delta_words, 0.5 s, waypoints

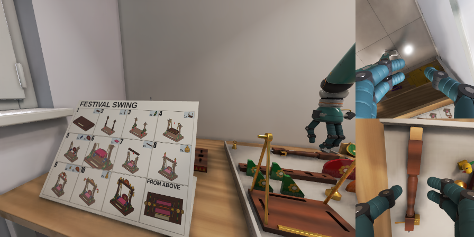R 587 194 463, -2 100 1, -14 1 -99, 37, tips 0 -28 146, 12 27 147, -12 27 147. L -466 -39 -211, 0 100 0, -72 0 69, 29, tips 0 23 145, 12 -23 147, -12 -23 147. Base. Head -46 11. Camera 284, 0 20 98, 100 0 0

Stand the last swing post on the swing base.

R right 31 down 10 near 2 tipnear 1 cw 8 open 1t500500500i500500500m500500500 L right 0 open 1t500500500i500500500m500500500 B500500500
